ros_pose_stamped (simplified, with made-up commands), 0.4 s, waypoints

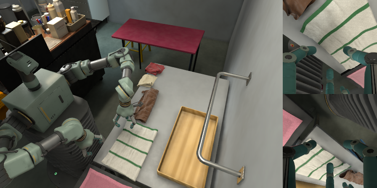R 382 -81 889, 0 22 -98, -26 94 21, 68, tips 0 -42 147, 36 21 147, -36 21 147. L 485 106 899, -2 -14 -99, 98 -21 0, 67, tips 0 42 147, 36 -21 146, -36 -21 146. Base. Camera 844 -380 1769, -31 61 -73, 91 41 -4
right_pose: {position: {x: 0.3819, y: -0.0807, z: 0.8891}, orientation: {x: -0.129, y: 0.986, z: 0.108, w: 0.012}}
right_gripper: {position: 0.0676}
right_thumb: {thumb_x: 0.0000, thumb_y: -0.0419, thumb_z: 0.1468}
right_index: {index_x: 0.0363, index_y: 0.0210, index_z: 0.1470}
right_middle: {middle_x: -0.0359, middle_y: 0.0211, middle_z: 0.1469}
left_pose: {position: {x: 0.4850, y: 0.1059, z: 0.8992}, orientation: {x: 0.775, y: 0.628, z: -0.053, w: 0.045}}
left_gripper: {position: 0.0672}
left_thumb: {thumb_x: 0.0000, thumb_y: 0.0417, thumb_z: 0.1466}
left_index: {index_x: 0.0361, index_y: -0.0210, index_z: 0.1462}
left_middle: {middle_x: -0.0359, middle_y: -0.0206, middle_z: 0.1464}
base: {forward: 0.0000, left: 0.0000, turn_left: 0.000}

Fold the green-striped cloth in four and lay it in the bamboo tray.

right_pose: {position: {x: 0.3697, y: -0.0718, z: 0.8884}, orientation: {x: -0.164, y: 0.983, z: 0.081, w: 0.009}}
right_gripper: {position: 0.0694}
right_thumb: {thumb_x: 0.0000, thumb_y: -0.0429, thumb_z: 0.1468}
right_index: {index_x: 0.0373, index_y: 0.0218, index_z: 0.1470}
right_middle: {middle_x: -0.0378, middle_y: 0.0216, middle_z: 0.1469}
left_pose: {position: {x: 0.5049, y: 0.0746, z: 0.8995}, orientation: {x: 0.904, y: 0.426, z: -0.021, w: 0.037}}
left_gripper: {position: 0.0693}
left_thumb: {thumb_x: 0.0000, thumb_y: 0.0438, thumb_z: 0.1466}
left_index: {index_x: 0.0373, index_y: -0.0216, index_z: 0.1462}
left_middle: {middle_x: -0.0374, middle_y: -0.0222, middle_z: 0.1464}
base: {forward: 0.0001, left: 0.0002, turn_left: 0.000}
